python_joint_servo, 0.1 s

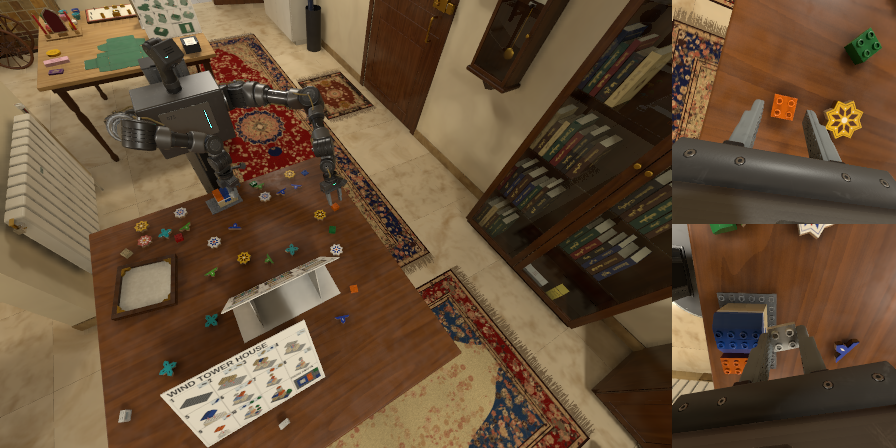R joints 118 -11 -117 103 -53 20 -87, 422 23 99, 1 0 -100, 94 35 1, 31. L joints 103 47 -124 75 -51 5 -53, 660 452 56, 34 3 -94, 10 -100 0, 48. Torso joints 616. Base. Camera 1394 -20 1156, -46 31 -83, 49 87 5
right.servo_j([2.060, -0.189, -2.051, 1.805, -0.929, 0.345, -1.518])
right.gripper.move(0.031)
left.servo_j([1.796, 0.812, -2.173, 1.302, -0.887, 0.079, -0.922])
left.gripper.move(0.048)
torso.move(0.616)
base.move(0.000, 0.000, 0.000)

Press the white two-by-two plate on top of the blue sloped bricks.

right.servo_j([2.096, -0.187, -2.062, 1.867, -0.885, 0.340, -1.787])
right.gripper.move(0.000)
